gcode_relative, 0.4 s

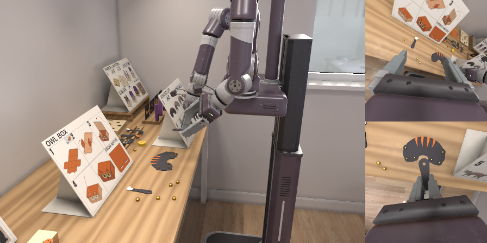R 297 48 964, 26 9 -96, 31 -95 0, 17. L 227 372 1104, 72 -20 -66, 10 -91 39, 94. Base. Camera 55 1413 1478, 17 -93 -33, -98 -18 0

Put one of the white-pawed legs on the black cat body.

T1 G91 G1 X3.3 Y63.5 Z-60.8 A0.0 B0.2 C-16.2 S0.0
T2 G91 G1 X0.1 Y0.3 Z-0.1
